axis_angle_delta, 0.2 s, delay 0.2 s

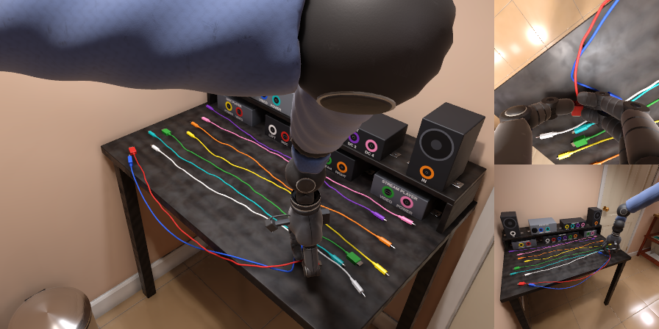R 196 -865 33, 2 -10 -99, 100 -1 2, 7, tips 0 -15 159, 15 10 159, -15 18 164. Base. Camera -411 -650 775, 80 -10 -60, -12 -99 1

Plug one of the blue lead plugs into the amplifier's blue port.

position: 0.1 0.0 -2.1; gripper: 0.0; thumb: 0.0 1.7 -1.1; index: 0.0 -0.9 -0.5; middle: 0.0 -2.2 -1.2
base: 0.0 0.0 0.0
